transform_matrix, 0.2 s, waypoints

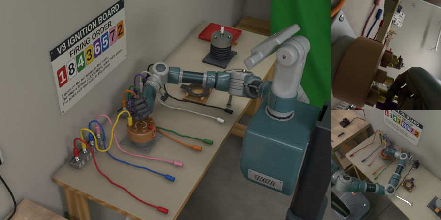R 599 -60 108, 55 77 -32, -80 60 8, 2, tips 13 35 104, 18 59 108, 6 45 62, -10 43 55, -22 42 50. Base. Camera -128 1003 1209, 36 -68 -64, -88 -48 0
matrix: -0.253 -0.797 0.549 0.599 -0.217 0.599 0.771 -0.060 -0.943 0.075 -0.325 0.108; gripper: 0.002; thumb: 0.013 0.035 0.104; index: 0.018 0.059 0.108; middle: 0.006 0.045 0.062; ring: -0.010 0.043 0.055; little: -0.022 0.042 0.050
base: 0.000 0.000 0.000

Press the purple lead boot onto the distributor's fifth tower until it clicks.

matrix: -0.301 -0.792 0.531 0.600 -0.196 0.597 0.778 -0.061 -0.933 0.130 -0.335 0.091; gripper: 0.000; thumb: 0.019 0.050 0.097; index: 0.022 0.042 0.098; little: -0.021 0.041 0.051
